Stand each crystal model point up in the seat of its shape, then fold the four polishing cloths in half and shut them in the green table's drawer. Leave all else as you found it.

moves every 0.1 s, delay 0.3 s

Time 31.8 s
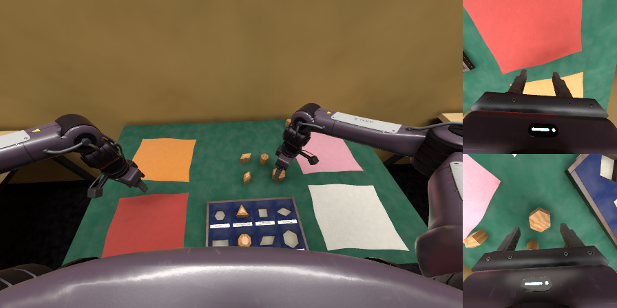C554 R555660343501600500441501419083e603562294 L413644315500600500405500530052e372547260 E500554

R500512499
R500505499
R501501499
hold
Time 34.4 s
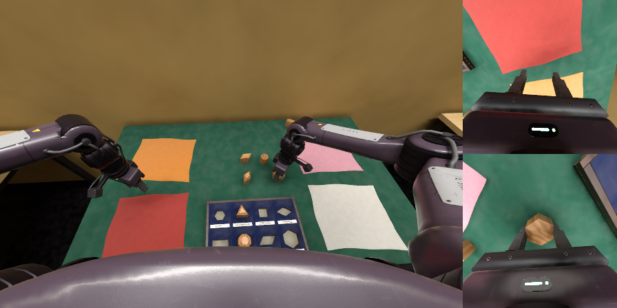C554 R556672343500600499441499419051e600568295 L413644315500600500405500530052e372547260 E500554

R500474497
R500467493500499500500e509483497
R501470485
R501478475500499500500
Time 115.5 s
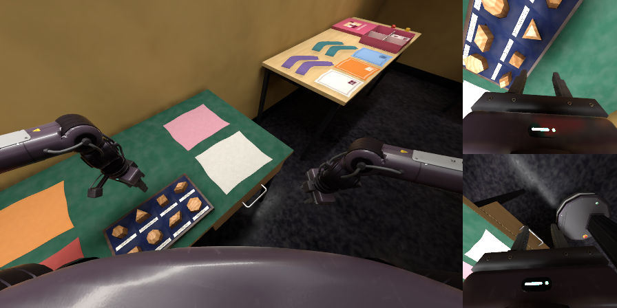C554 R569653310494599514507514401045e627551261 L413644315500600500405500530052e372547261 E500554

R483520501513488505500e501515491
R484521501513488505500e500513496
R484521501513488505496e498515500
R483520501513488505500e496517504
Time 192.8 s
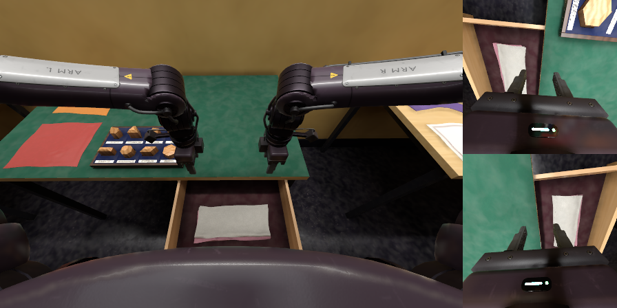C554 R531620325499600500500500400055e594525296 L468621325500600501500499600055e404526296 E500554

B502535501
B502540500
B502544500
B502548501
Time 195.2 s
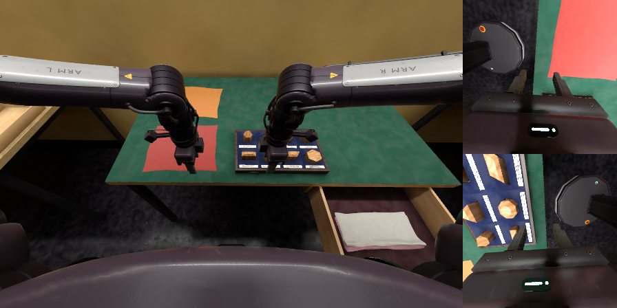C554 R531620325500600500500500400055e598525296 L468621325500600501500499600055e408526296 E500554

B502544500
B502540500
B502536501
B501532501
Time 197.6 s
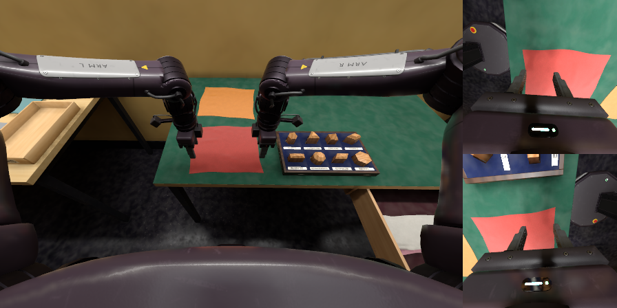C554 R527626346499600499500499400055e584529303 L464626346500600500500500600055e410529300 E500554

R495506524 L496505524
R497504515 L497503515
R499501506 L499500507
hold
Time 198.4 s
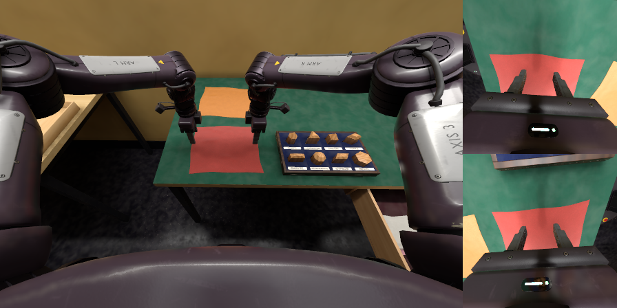C554 R524630364500600499500499400055e568534309 L461630365500600500500500600055e421533306 E500554

R502512499501499499500 L499512497499499501500
R502520499 L499519497
R503525500500499500500 L499525497500499500500
R503524499 L499525497500499500500
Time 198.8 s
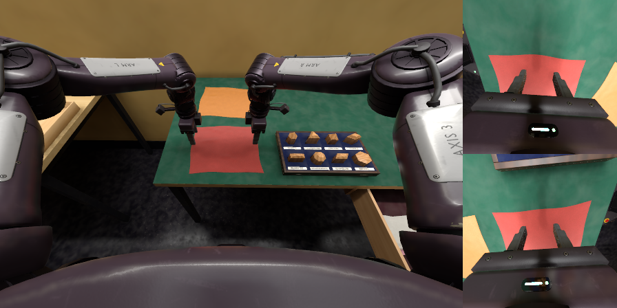C554 R524632365500600500500500400055e567535309 L461632365500600500500500600055e421534306 E500554

R501520499 L499521498
R500515498 L500515498e506508503
R500509499 L500509498
R501503499
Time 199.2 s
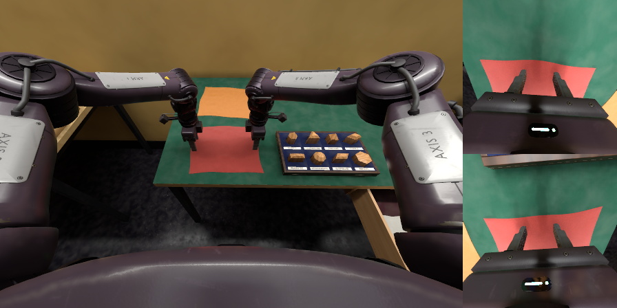C555 R525642365500600500501500400055e566540310 L460643364500600499499501600055e422540308 E500554

hold
L500499499
hold
hold
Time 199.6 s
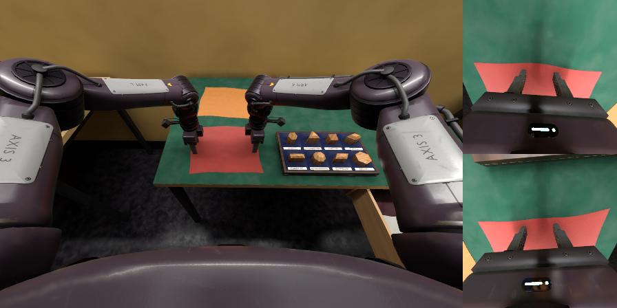C554 R525646365500600500501500400055e566544310 L460647364500600499499501600055e423542308 E500554

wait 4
L500500499
R501500499 L500501499
R501501499 L500502498
R500501498 L500502498
R500501498 L500502499
L500503499
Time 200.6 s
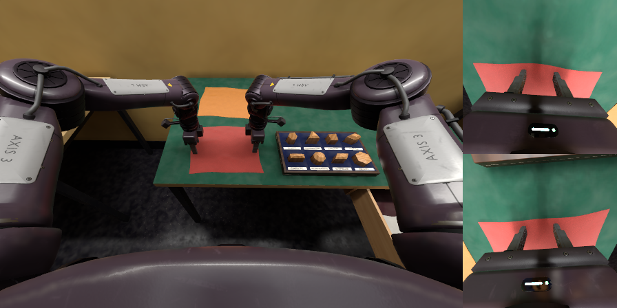C554 R525647365500600500501500400055e566544310 L460647364500600499499501600055e423542309 E500554

R500501499
hold
R501501499500499500493 L500502498500500500492
hold
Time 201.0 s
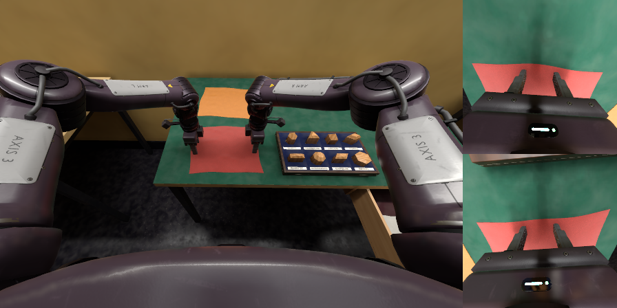C554 R525647365500600500501500400055e566544311 L460648364500600500499500600055e423543309 E500554

R501500499500500500492
L500502499499500500504
hold
R500501499 L500502498500500500500
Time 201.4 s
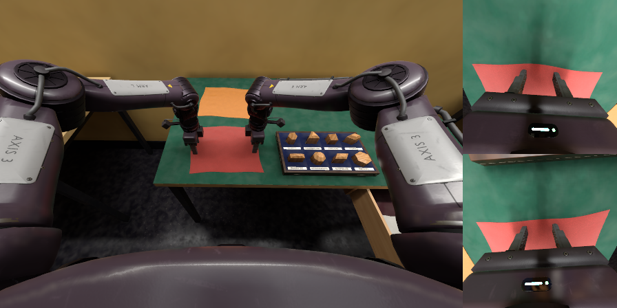C554 R525648365500600500502500400047e566544311 L460648364500600500499500600048e423543309 E500554

R500501499500500500493 L500502498500500500493
hold
R501502499
hold
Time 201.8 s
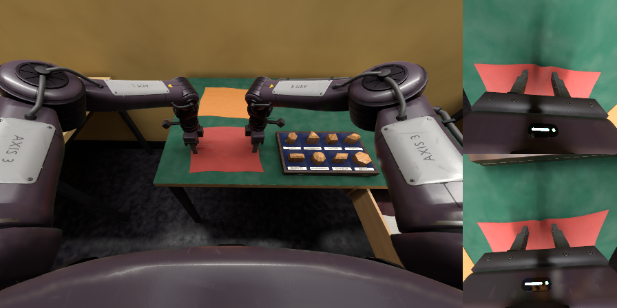C554 R525648365500600500502500400041e565544311 L460648364499600500498500600048e423543309 E500554

hold
R501501499
R501501499500500500493 L500502498500500500493
hold
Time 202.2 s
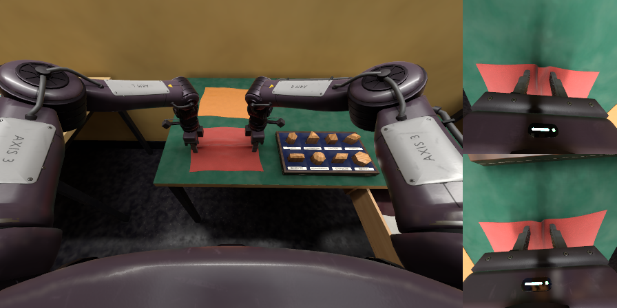C554 R525648365500600500502500400040e565545311 L460648364499600500498500600040e423543309 E500554

hold
R501501499501500500504
hold
hold
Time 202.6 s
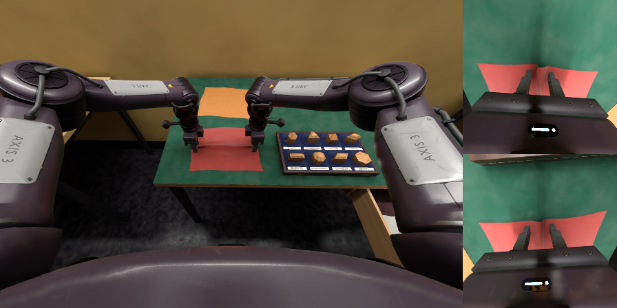C554 R525648365500600500502500400040e565545311 L460648364499600500498500600033e423543309 E500554

R500502499500500500492 L500502498499500500493
hold
hold
R500501499 L500502498500500500500
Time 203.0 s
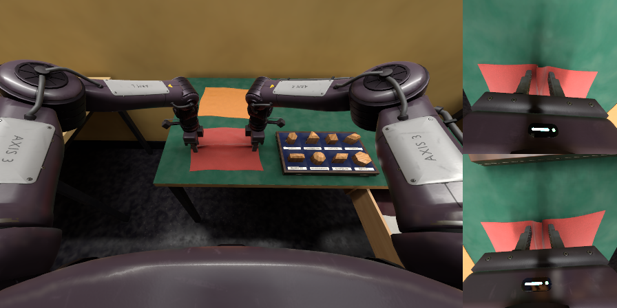C554 R525648365500600501502501400034e566544311 L460648364500600500498500600033e423543309 E500554

hold
hold
R501501499500500500493 L500503498500500500492
L500502498
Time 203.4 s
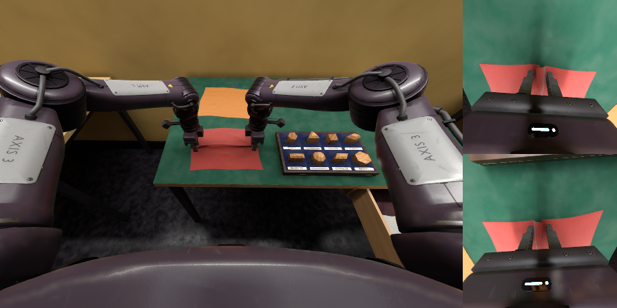C554 R525648365500600500502500400026e566545311 L460648364499600500498500600027e423543309 E500554

R500502499
hold
R501502499500500500493 L499502498499500500494
hold
R501501499 L500503499
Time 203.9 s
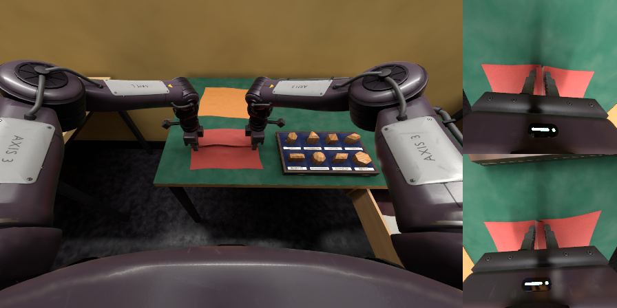C554 R525648365500600500502500400019e565545311 L460648364499600500498500600019e423543309 E500554

hold
R500502499500500500495 L499502498500500500495
hold
hold
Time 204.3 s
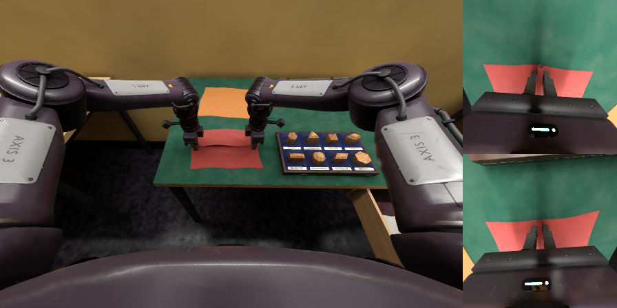C554 R525648365500600500502500400013e565545311 L460648364500600500498500600013e423543309 E500554

hold
R501502499500500500495 L500502499500500500495
R501501499500500500495 L500502499500500500495
hold
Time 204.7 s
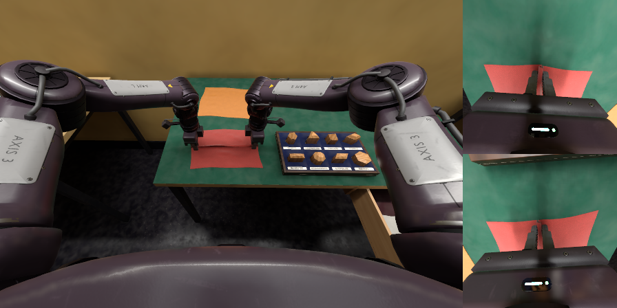C554 R525648366500600500502500400009e565545311 L460648364500600500498500600010e423543309 E500554

hold
R501502497
hold
R501501498
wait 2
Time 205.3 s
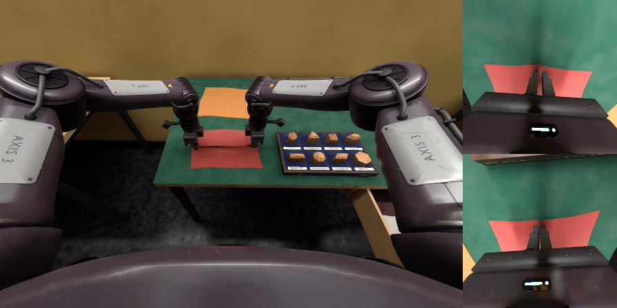C554 R525647366500600501502501400003e566544311 L460647364500600500498500600008e423543309 E500554

hold
R501502498
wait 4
R501501498
hold
hold
R501502498
hold
hold
R501501498
hold
hold
R501502498
hold
hold
R501501498
hold
hold
R501502498
hold
hold
R501501498
hold
hold
R501502498
hold
hold
R501501498
hold
hold
R501502498
hold
hold
R501501498
hold
hold
R501502498
hold
hold
R501501498
hold
hold
hold
R501502498
hold
hold
R501500498 L499499498
R501497498499499500500 L500496498500499500500
R501493498 L500493498
R501488498 L499488498
R501484497 L499484498
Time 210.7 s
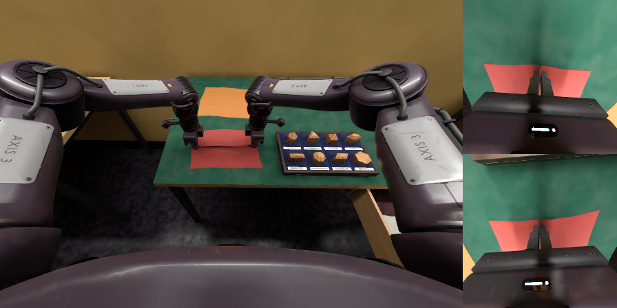C554 R525647365500600500502500400003e565544311 L460647364500600500498500600003e423543309 E500554

R501481497 L500481497
R501479497 L500479497
R501477496 L499478496
R501475495 L500475495
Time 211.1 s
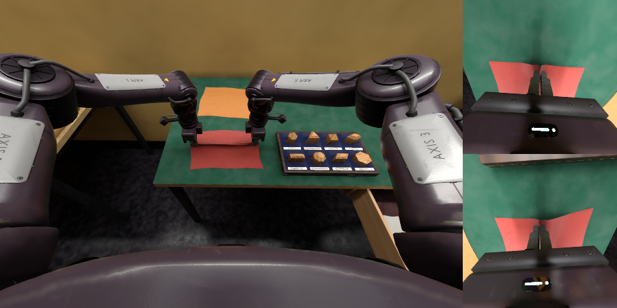C554 R525642365500600500503500400003e567542310 L460642364500600500498500600003e421540308 E500554

R500474494 L500474495
R501474494 L500474494
R501474495 L499474494
R501474494 L500474494e501486496
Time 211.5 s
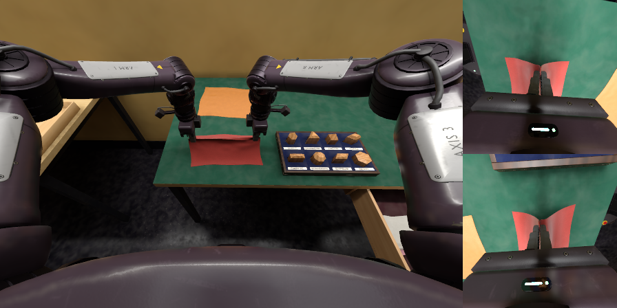C554 R525631363500600500503500400003e569536309 L460631362500600500498500600003e419535306 E500554

R501475493e500485496 L500474493e502485495
R501477490e501485495 L501477490
R502480486e504484493 L502480487
R504486479e509485492 L503485481
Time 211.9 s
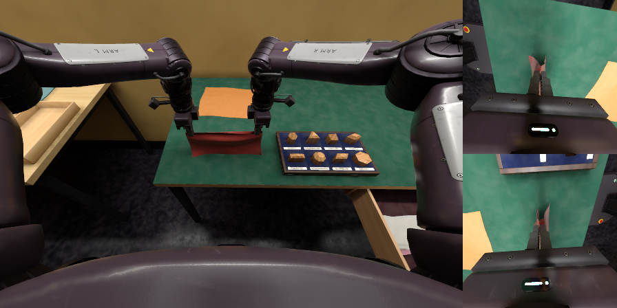C554 R525620361500600500503500400003e572530307 L460620360500600500498500600003e417528303 E500554

R506491473500501500500e515489491 L505491474499501500500
R507495468 L507496469e492491492
R508498465 L507499466e493490491
R509500463 L507499464e491495492
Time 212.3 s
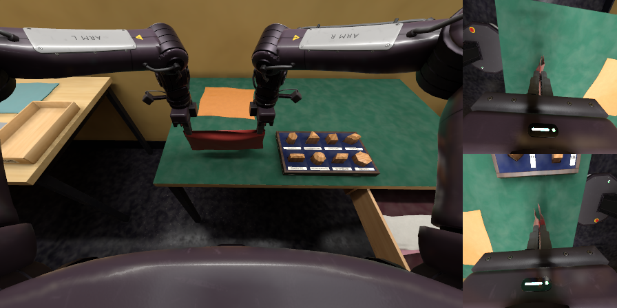C554 R526612354500600500502500400003e575522303 L461612353500600500498500600003e414523300 E500554

R508500463499501500500 L507500464500501500500e491499494
R507500464 L507500465
R507501464500501499500 L507500466
R507500467 L507501469
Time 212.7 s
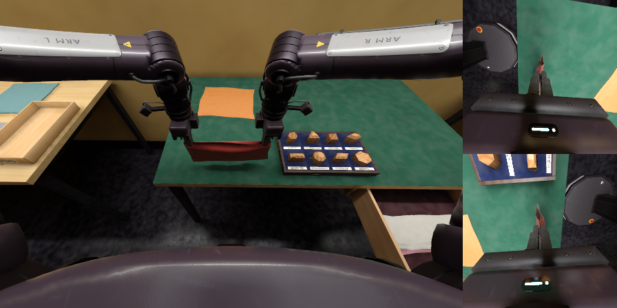C554 R529612339500600500501500400003e586520298 L464612339500600500499500600003e409520296 E500554

R507500471 L506500472500501500500
R505500479e508497493 L504500479
R503500486e503494495 L502500487
R501500492499501500500e500496498 L500500493
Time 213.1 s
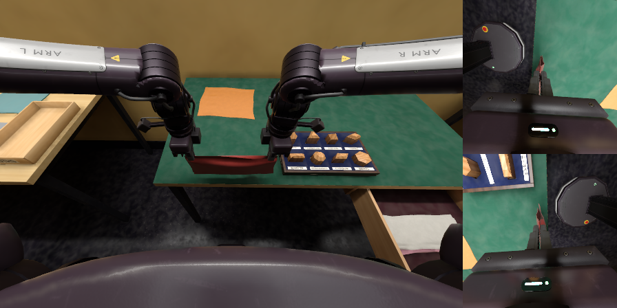C554 R532612325500600501500501400003e594520294 L467612325500600500499500600003e405520294 E500554

L500500497
hold
hold
R501499499
